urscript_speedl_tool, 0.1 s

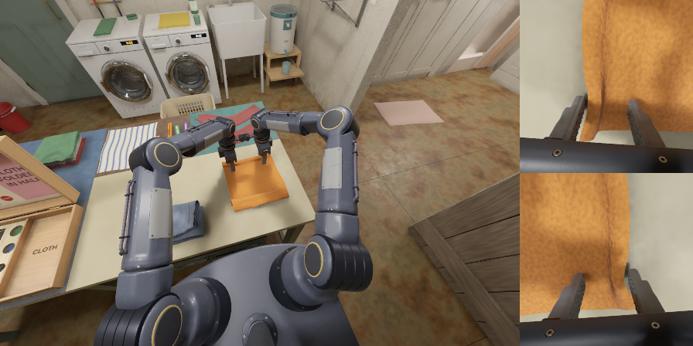R 11 709 573, 2 100 -5, -28 5 96, 50. L -133 709 531, 1 100 -5, 27 -5 -96, 50. Base. Head -16 56. Camera 1556, 0 83 56, 100 0 0

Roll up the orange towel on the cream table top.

speedl(in_tool([0.004, 0.009, 0.014, 0.00, 0.00, 0.00]), a=5) # right
rq_move(140) # right
speedl(in_tool([-0.001, -0.008, 0.029, 0.00, 0.00, 0.00]), a=5) # left
rq_move(140) # left
set_base([0.000, 0.000, 0.00])
set_head([0.00, 0.00])
